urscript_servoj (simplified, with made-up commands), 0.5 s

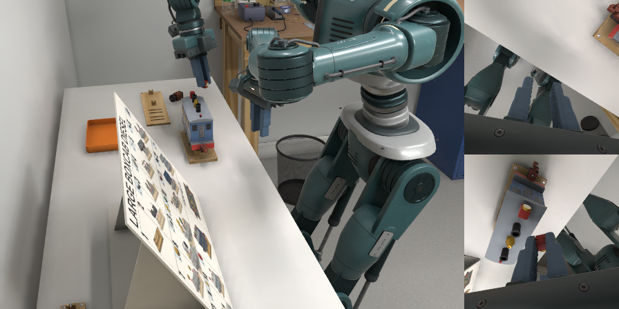R joints 107 46 -110 111 113 -74 109, 393 -151 1013, -17 19 -97, -77 -63 1, 12. L joints 89 21 -99 124 -96 83 -56, 294 29 953, 0 0 -100, 34 -94 0, 24. Torso joints 435. Base. Camera 610 1044 1485, -21 -84 -49, -97 24 0
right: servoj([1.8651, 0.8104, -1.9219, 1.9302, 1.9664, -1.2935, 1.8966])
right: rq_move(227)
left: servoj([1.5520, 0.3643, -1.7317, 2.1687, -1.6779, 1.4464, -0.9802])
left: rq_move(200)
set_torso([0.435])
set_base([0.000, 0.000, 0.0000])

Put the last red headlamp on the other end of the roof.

right: servoj([1.8743, 0.5361, -1.9684, 1.8727, 1.8575, -1.0290, 2.7784])
right: rq_move(254)
left: servoj([1.5523, 0.3631, -1.7309, 2.1677, -1.6767, 1.4470, -0.9798])
set_base([0.000, 0.000, -0.0001])
